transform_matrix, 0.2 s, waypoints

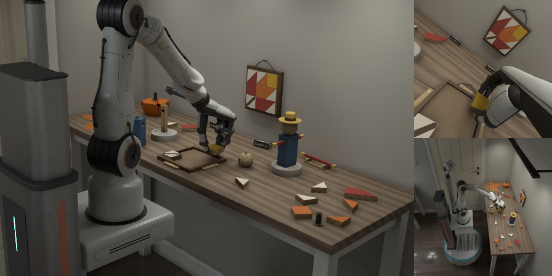R 568 127 858, 4 0 -100, 100 -3 4, 45, tips 21 33 177, 33 99 178, 9 99 178, -14 61 79, -31 60 73. Base. Camera -748 -1155 1499, 67 67 -32, 71 -70 3
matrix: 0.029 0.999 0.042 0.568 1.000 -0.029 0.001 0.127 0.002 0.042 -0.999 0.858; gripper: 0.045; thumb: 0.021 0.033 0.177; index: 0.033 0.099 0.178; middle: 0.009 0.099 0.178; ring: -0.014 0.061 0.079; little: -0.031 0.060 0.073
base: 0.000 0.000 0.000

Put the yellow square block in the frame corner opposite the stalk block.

matrix: 0.012 1.000 -0.001 0.558 1.000 -0.012 -0.002 0.129 -0.002 -0.001 -1.000 0.848; gripper: 0.030; thumb: 0.022 0.043 0.175; index: 0.033 0.094 0.177; middle: 0.009 0.094 0.176; ring: -0.014 0.062 0.079; little: -0.030 0.059 0.073
